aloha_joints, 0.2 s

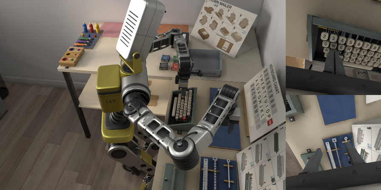R joints 115 63 -100 111 -74 98 -25, 392 -276 181, 0 0 -100, 96 -27 0, 60. L joints 83 34 -84 129 86 -95 -102, 306 85 67, 0 0 -100, -27 -96 0, 1. Torso joints 377. Base. Camera 73 -932 1051, 1 73 -69, 99 -7 -7
[1.447, 0.598, -1.473, 2.245, 1.508, -1.652, -1.775, 0.01, 2.015, 1.093, -1.743, 1.944, -1.300, 1.707, -0.443, 0.54, 0.377, 0.000, 0.000, 0.000]

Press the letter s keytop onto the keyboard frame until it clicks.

[1.446, 0.598, -1.474, 2.246, 1.507, -1.652, -1.774, 0.00, 2.015, 1.093, -1.744, 1.944, -1.300, 1.707, -0.443, 0.54, 0.377, 0.000, 0.000, 0.000]
